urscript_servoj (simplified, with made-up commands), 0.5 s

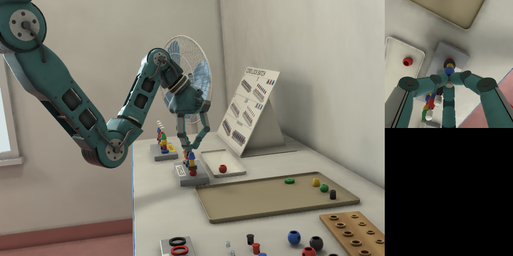R joints -29 25 117 -24 -107 -153, 468 176 888, 1 5 -100, -98 20 0, 6, tips 0 -10 151, 10 5 152, -11 6 151. Torso joints 590. Base. Camera 182 -1030 1163, 23 96 -18, 96 -25 -9
servoj([-0.5109, 0.4434, 2.0486, -0.4192, -1.8751, -2.6629])
rq_move(245)
set_thumb([0.000, -0.010, 0.151])
set_index([0.010, 0.005, 0.152])
set_middle([-0.011, 0.006, 0.151])
set_torso([0.590])
set_base([0.000, 0.000, 0.0000])

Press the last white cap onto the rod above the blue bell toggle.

servoj([-0.5117, 0.4548, 2.0564, -0.4224, -1.8998, -2.6734])
rq_move(255)
set_thumb([0.000, -0.001, 0.145])
set_index([-0.005, -0.002, 0.143])
set_middle([0.004, -0.002, 0.141])
set_base([0.000, 0.000, 0.0002])
